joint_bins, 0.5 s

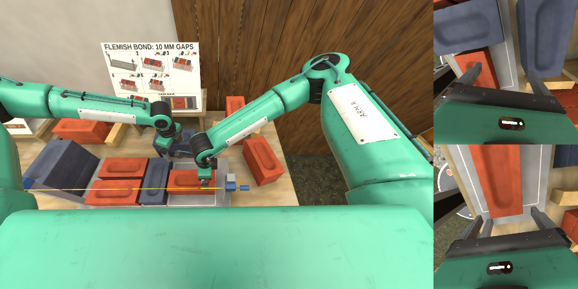R joints 91 7 -116 117 -102 66 22, 365 40 158, 0 0 -100, 100 1 0, 110. L joints 96 42 -118 119 82 -67 -34, 477 182 184, 0 1 -100, 93 -36 0, 105. Torso joints 658. Base. Head -1 56. Camera 126 1 737, 56 -1 -83, -1 -100 0

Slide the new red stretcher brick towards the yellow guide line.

124 104 138 106 138 135 130 255 131 91 143 81 158 121 48 244 127 128 128 128 128 128
